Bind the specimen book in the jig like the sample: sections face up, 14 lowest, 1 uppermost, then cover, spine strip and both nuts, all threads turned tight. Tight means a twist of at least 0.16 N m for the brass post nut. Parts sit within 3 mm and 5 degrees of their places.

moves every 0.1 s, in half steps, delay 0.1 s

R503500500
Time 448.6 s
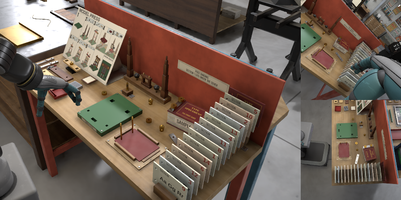C537 R448627406500600500583500556080t513490603i518589604m503590605e367618420

B503502501
B512507505
B524514511
B535522516
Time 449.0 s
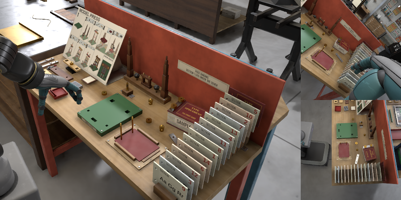C537 R449627409500600500583499556080t513490603i518589604m503590605e368618421

B544528519
B550532522
B554534524
B555535525
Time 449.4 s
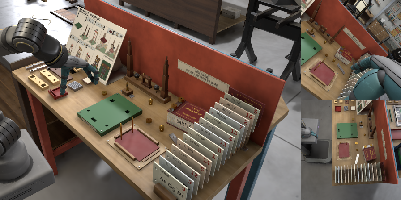C537 R458627435500600500579500561080t513490603i518589604m503590605e375618440

B554534524
B549531522
B542526519
B532520514
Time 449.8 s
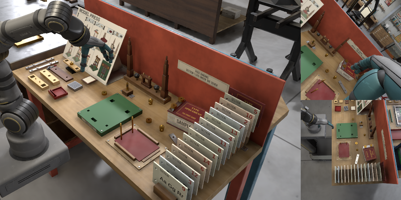C537 R466627465500600500575500566080t513490603i518589604m503590605e383618465

B521513509
hold
hold
hold
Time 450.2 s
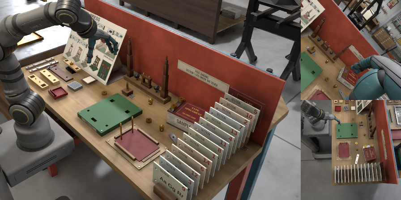C537 R468627476500600500573500568080t513490603i518589604m503590605e386618476

hold
R502500504
hold
hold
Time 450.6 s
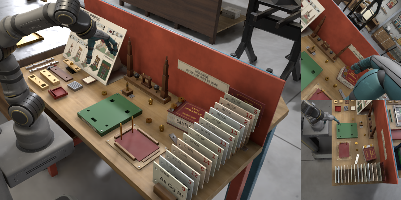C537 R468627475500600500573500568080t513490603i518589604m503590605e386618475

hold
R502496501
R502482501e500482500
R503464500e500464500
R503448500e503450500
R503440500e506448499
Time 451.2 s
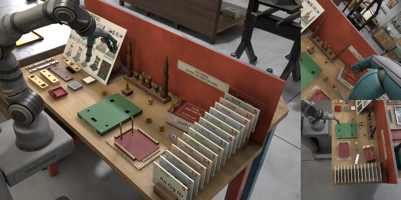C537 R468624475500600500573500568080t513490603i518589604m503590605e386615475

R502440501e504450498
R502446501e501450498
R502456501e497452500
R503470500e493458502
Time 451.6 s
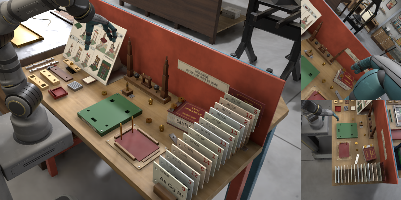C537 R468612475500600500573500568080t513490603i518589604m503590605e387604475

hold
hold
hold
R502500501
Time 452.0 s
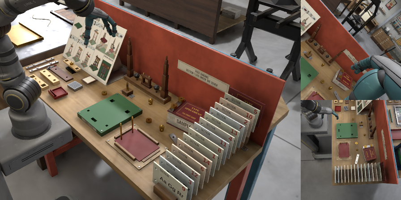C537 R468609475500600500573500568080t513490603i518589604m503590605e386600475

hold
hold
R507510504497502495500t500505501i500495501m500494500
R516524506493506489500t500511501i500489501m500489500
R525544511487510481500t500511501i500488501m500488500
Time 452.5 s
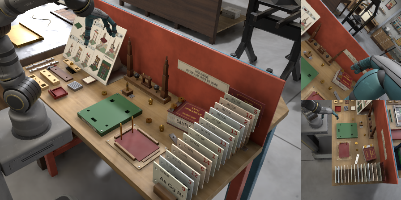C537 R469611475502600499574499567080t513492604i518585605m503586605e384601476

R534560513484514476500t500512500i500489500m500488500
R540570515479516472500t500511500i500489500m500488500
R542576515477518468500t500511500i500489500m500488500
R542576512476514467500t500512500i500489500m500488500
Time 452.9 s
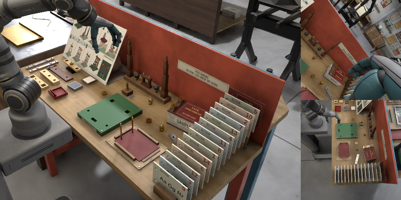C537 R474620476514599490578495562054t513505605i518572606m503573605e378602478

R542574506474510468500t500511500i500488500m500488500
R543570499473502470500t500510500i500487500m500488500
R542566493469494472500t500510500m500489500
R540566489468490473500t500510500i500493500m500494500
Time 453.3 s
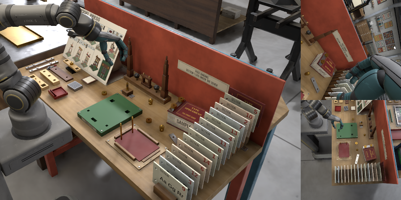C537 R482633477532591473581489558026t513518605i518557606m503558606e371605480

R540564486468488473500t500504500m500496500
R540564486468488473500t500504500
R540564486466488475500t500504499i500496499m500498499
R540566486466488475500t500502500i500500499m500500499
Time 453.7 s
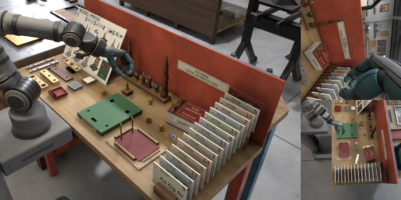C537 R489644474548577459575488566012t513526605i518551606m503551606e371605478

R543566483468490473500
R544568482468490473500m500501500
R546568476469492474500
R553574468471494478500
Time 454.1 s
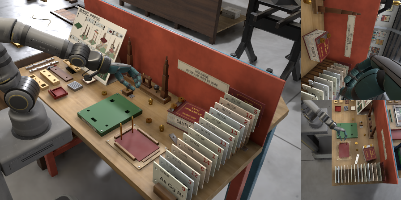C537 R497656471563559449568491573010t513528605i518550605m503551605e378602472

R560578459474496481500
R565582453476498482500
R566582449477500481500
R569584446479500482500
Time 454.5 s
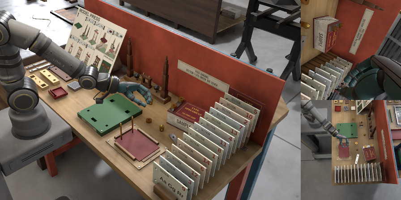C537 R507669464571541442565495576010t513528605i518551605m503551605e397600471

R569584443479500482500
R567584444480500483500e652566546
R562580448483502486500
R551570454488502490500
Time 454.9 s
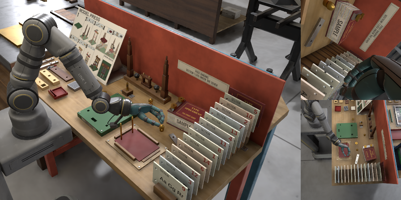C537 R520684454574525438564499577010t513528605i518551605m503551605e425607480

R540558461492502494500
R527540471
R518526481
R511512491
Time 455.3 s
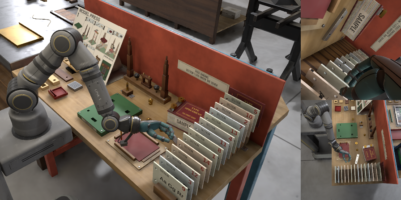C537 R528695447575518436565500576010t513528605i518551605m503551605e441619482

hold
hold
hold
R509508495
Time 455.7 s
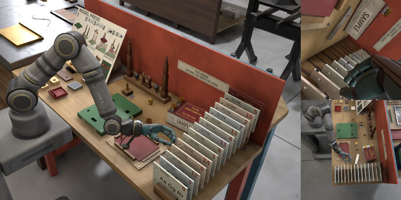C537 R529696445575517436565500576010t513528605i518551605m503551605e442620482

R519516487
R525518482
R524512481
R520504483
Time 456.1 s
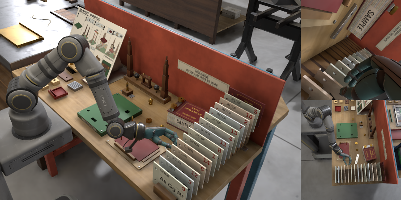C537 R532699443575518436565500576010t513528605i518551605m503551605e445623481

R514500486
R509498492
hold
hold
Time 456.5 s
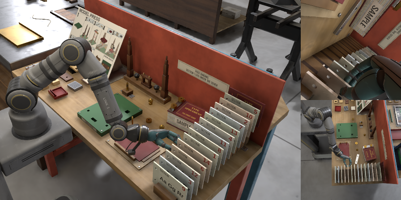C537 R535699441575518436565500576010t513528605i518551605m503551605e447625480

Rm500500501
hold
Rt500504500i500499501m500498501
Rt500506500i500497501m500495500
Rt500506499i500495500m500494499
Rt500506499i500493499m500494499
Rt500501500i500493500m500499500
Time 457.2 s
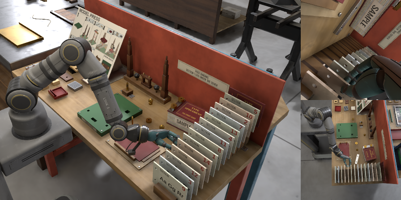C537 R535699441575518436565500576003t513532605i518548606m503547606e447625480

R499488502t501514495i499492497m500496498
R496472505t503527487i499485492m501492495
R492446509t505536478i498479487m501488493
R488428514t505534479i498479488
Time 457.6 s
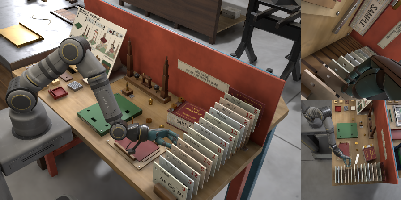C537 R534697441575518436565500576000t513534605i518545605m504546605e446624480

R487414515496500502500t504533480m499487493
R488412514492500506500
R494424510484500516500
R502438504478500523500
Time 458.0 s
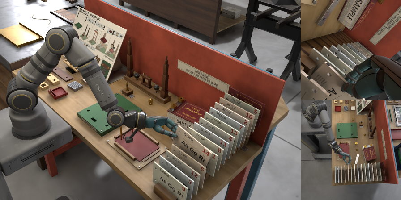C537 R532683443575517436565503576000t513535604i518545605m508546605e435614480

R507450498471500528500
R507456495469502531500
R503464500469502531500
R498472506469502531500t505533480m497486492
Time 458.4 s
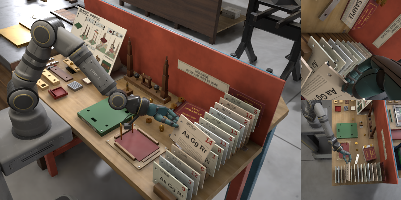C537 R532673443572519433563525574000t513535604i518545605m508546605e426608480

R487488518467500530500
R480500530466498529500
R474512538464498527500t506533480m502488493
R473514542464498527500m503490494
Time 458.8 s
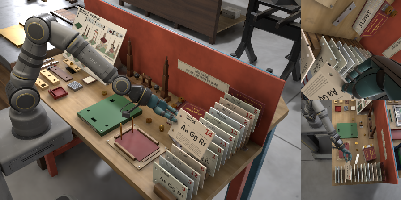C537 R530670446568518429556551566000t513535604i517545605m502545605e421606483

R473514542465498526500
R471512541465498526500
R471512541465498526500m499488493
R471512541464498527500
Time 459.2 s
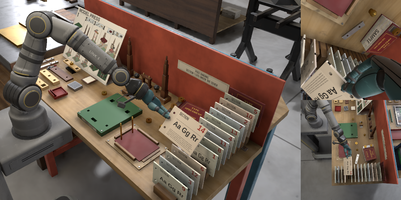C537 R525673453567513427544572553000t514535604i517545605m507545605e419608495

R471514541464498527500
R467514543467498527500m503491495
R454518545470502527500
R441522549471504528500
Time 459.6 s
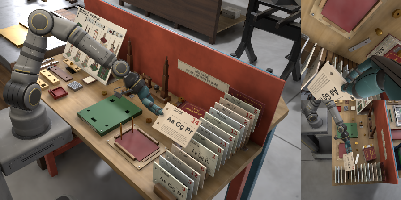C537 R519675460566508425529589536000t514534604i517546605m501544604e415612506

R423528555474508528500
R412532559476510529500e445526550
R405534561477512528500
R405538561478514529500
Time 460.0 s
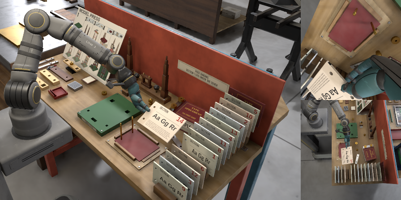C537 R506680470562507422514597519000t514534604i517546605m503544604e407616515

R413542555481512526500t503533480
R427550543485510521500
R453556528491506514500
R476560514496504507500
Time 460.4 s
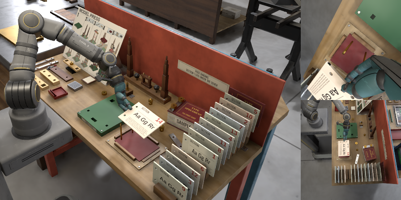C537 R490687480556506417499600506000t513534604i517546605m503544604e399620521

R493548505
R500534500499502502500
hold
hold
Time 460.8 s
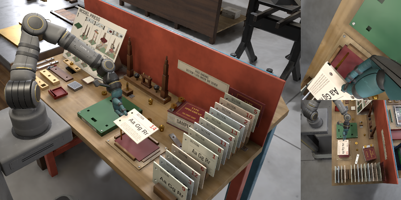C537 R487697482554505416496600504000t513534604i517546605m503544605e400625525

hold
hold
hold
hold
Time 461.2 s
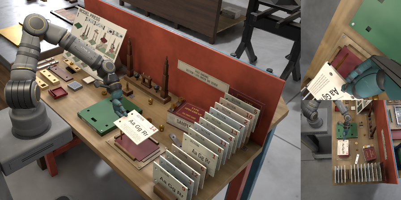C537 R487697482554506416496600504000t513534604i517546605m503544605e400625525

R503500500
hold
hold
R501498498
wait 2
R501502498496498505500
R501502498492494509500t502533480
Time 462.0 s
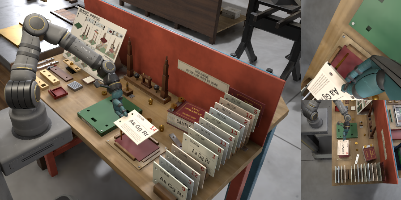C537 R487697482554506416496600504000t513534604i517546605m503544605e400625525

R501504498488492511500
R501504498488492511500
R501508498491496508500
R501512498495498506500
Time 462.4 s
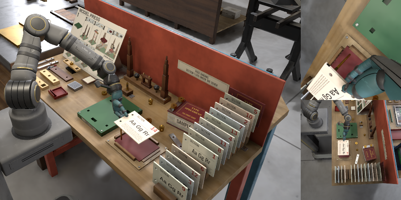C537 R487697482557504418490599498000t512535604i517545605m503545605e401625525

R501514498
R501514498
hold
R501504498
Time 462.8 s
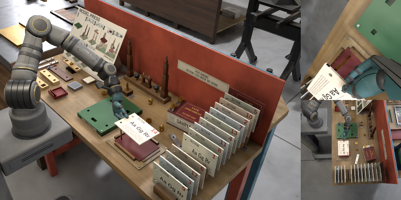C537 R487700481557504418487599496000t512535604i517545605m503545605e403627526

hold
hold
hold
R502512501506500502500
R502526501512500505500
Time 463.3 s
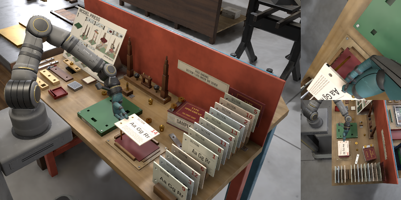C537 R487700481557504418488599496000t512535604i517545605m503545605e403627527

R503540500520502507500
R501546498522502508500
R501542498518502507500
R501532498512500505500
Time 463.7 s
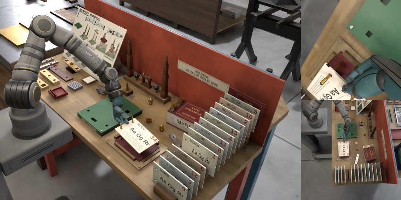C537 R487708482556515419484598507000t512535604i517545605m503545605e407625525

R500518500
Re502502501
R500500500502500501500
hold
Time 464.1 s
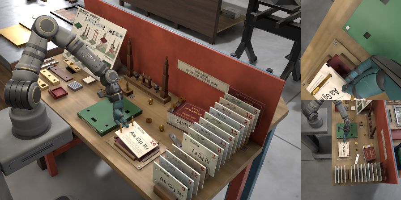C537 R487711482556519419482598511000t512535604i517545605m503545605e409625524

hold
R501500498t502526487i499483492m501492497
Rt500509497i500494498m500497499
Rt500499500i500501500m500500499
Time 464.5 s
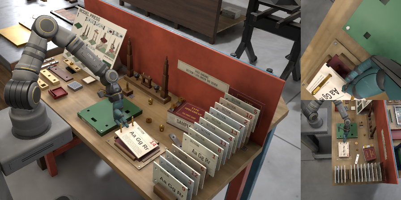C537 R487711482556520419482598512000t512534604i518546605m503546605e410625524

Rt500499500m500501500
Rt500499500i499502500m500502500
Rt500499499i500502500m500503500
Rt500498499i500504499m500504499
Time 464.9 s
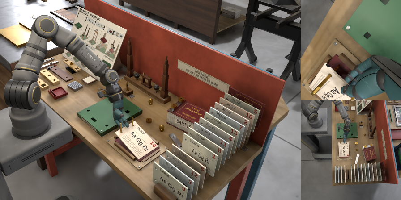C537 R487711481556520419482598511003t512531605i517548605m502547605e410625524

Rm500503500
Ri500502500m500501500
hold
R500500500
R497500503i500499500
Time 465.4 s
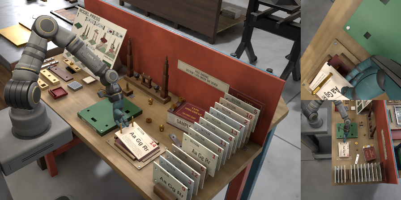C537 R487711481556520419482598511008t512530604i517551605m502550605e410625524

R494498508
R487494515501500498500
R485486518505500494500
R487466515512502486500
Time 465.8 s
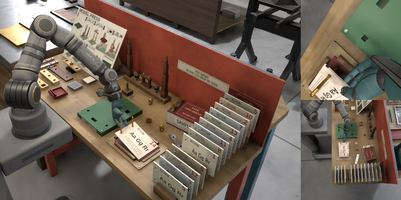C537 R485711483556520420482598512008t512530604i517551605m502550605e408625524

R491444511519502477500i500499500e446460474
R495426503526504472500t500499500e434452461
R499418502530502467500m501500500e432452454
R510424498531504466500e442460454
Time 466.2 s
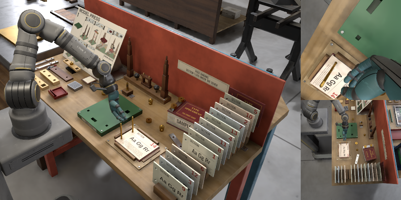C537 R484699485558522422499596527008t512529604i517550605m503550605e396616517

R525434495529502465500e460472464
R551454488528502463500i500501500e493488484
R575470485525502464500e524500499
R592484480526502462500
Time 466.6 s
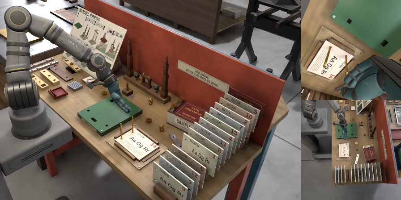C537 R489690484562523425518589542009t512529604i517550605m503550605e392612512

R599490481526502462500t501499500
R599490481528502463500
R599490481528500463500
R599490481528500463500
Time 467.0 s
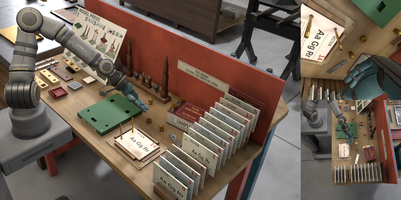C537 R507687481565521427538574555010t513528604i517551605m503550605e402614514

R599494481526500462500
R598498483528502463500
R595502483529500465500
R592506483533500467500
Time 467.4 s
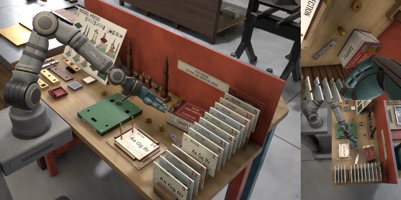C537 R524686478569518430553553566010t513528604i517551605m503550605e415617514

R588510482534500469500
R588512482534500469500
R587514484534500469500
R587514484534500469500
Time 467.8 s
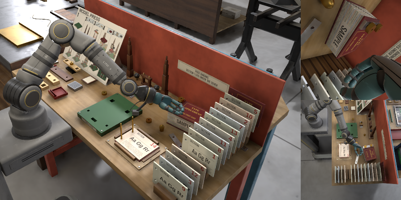C537 R541687475572517433562527574010t513528604i517551605m503550605e429624511

R583514481532500472500
R574512473525500479500
R563510469517500486500
R547506469
